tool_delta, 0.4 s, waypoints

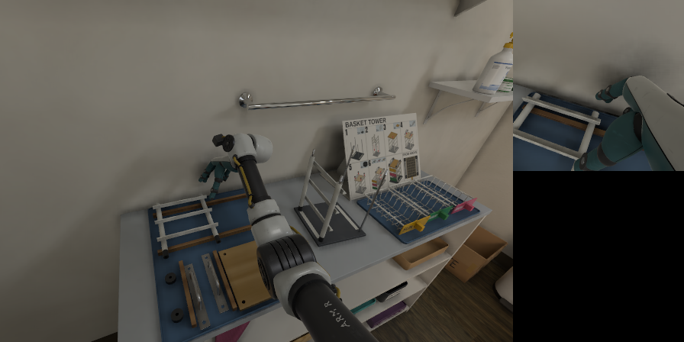R -121 467 609, -46 84 -28, -41 8 91, 92, tips 15 -8 124, 23 97 127, 6 102 126, -10 40 66, -22 39 60. Base. Head -33 26. Camera 563, 4 54 84, 100 -8 0

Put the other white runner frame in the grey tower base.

R500499569500500500501t500500500i500504499m500500500r500500500l500500500 B500500500
